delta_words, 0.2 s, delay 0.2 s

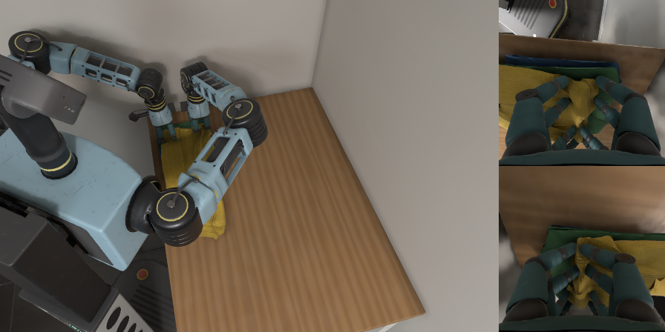R -162 973 842, -5 100 -2, 32 0 -95, 1, tips 19 -13 127, 19 4 125, -19 10 127, -19 -9 127. L -265 972 813, 6 100 1, -32 1 95, 37, tips 19 27 131, 19 -26 131, -19 -27 131, -19 27 132. Base. Camera 1033, 0 82 57, 100 -1 0

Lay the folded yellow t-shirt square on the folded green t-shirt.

R left 1 down 1 away 4 tipaway 0 open 7t500497502i500505504m500502503r500497502 L left 1 down 1 away 4 tipaway 0 open 1t500500500i500499500m500500500r500500500 B500500500
